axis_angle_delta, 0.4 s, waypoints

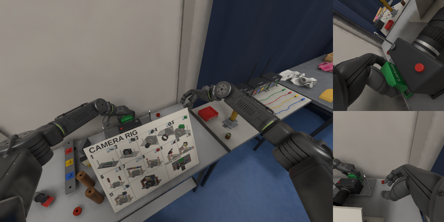R 644 -22 1030, -24 64 -73, 94 34 -1, 20, tips 12 23 105, 20 55 105, 5 56 105, -9 33 56, -19 34 49. L 639 299 881, 23 6 -97, -56 83 -8, 65, tips 12 0 104, 20 -78 106, 6 -78 106, -8 -36 47, -19 -35 43. Base. Camera 137 10 1466, 71 8 -70, 11 -99 0

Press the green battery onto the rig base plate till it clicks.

right position: 0.0 0.0 0.0; thumb: -0.1 0.0 -0.1; index: 0.0 0.0 0.0; middle: 0.0 -0.1 0.0; ring: 0.0 0.1 -0.1; little: 0.0 0.0 -0.1
left position: 0.0 -0.1 -1.6; rotation: -0.80 0.10 0.60 0.1; gripper: 5.0; thumb: 0.3 -2.9 -0.2; index: -0.1 1.2 0.1; middle: -0.1 1.1 -0.1; ring: 0.0 0.0 0.0; little: 0.0 0.0 0.0
base: 0.0 0.0 0.0
